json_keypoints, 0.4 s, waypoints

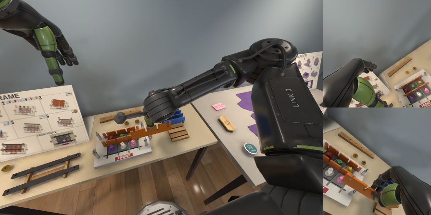R 405 -70 162, -1 -3 -100, 100 -1 -1, 0, tips 15 39 124, 24 54 126, 6 55 125, -10 42 56, -22 42 51. L 443 127 424, 0 0 -100, -100 0 0, 96, tips 15 12 123, 21 -106 124, 4 -106 125, -13 -107 122, -28 -104 102. Base. Camera 102 -24 549, 70 -22 -68, -29 -96 0
{"right": {"points": [406.8, -67.0, 282.3, 395.1, -69.9, 162.5, 415.5, -70.1, 162.2], "thumb": [14.7, 39.1, 124.1], "index": [23.8, 54.4, 125.6], "middle": [6.0, 54.8, 125.4], "ring": [-10.3, 42.0, 56.3], "little": [-21.9, 41.9, 51.1]}, "left": {"points": [443.8, 127.2, 543.9, 385.4, 127.2, 424.1, 501.4, 127.4, 423.8], "thumb": [15.1, 12.0, 123.1], "index": [21.1, -105.7, 124.2], "middle": [4.0, -106.2, 125.3], "ring": [-12.5, -106.9, 121.5], "little": [-28.1, -104.4, 102.2]}, "base": [0.0, 0.0, 0.000]}

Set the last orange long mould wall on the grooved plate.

{"right": {"points": [407.6, 58.0, 280.1, 396.6, 52.8, 160.3, 416.6, 52.8, 160.1], "thumb": [16.7, 50.9, 119.9], "index": [22.7, 48.0, 122.8], "middle": [5.6, 49.0, 122.6], "ring": [-10.5, 42.2, 56.2], "little": [-21.2, 41.0, 51.7]}, "left": {"points": [443.4, 128.0, 544.0, 385.1, 128.1, 424.1, 501.1, 128.2, 423.9]}, "base": [0.0, 0.1, 0.000]}
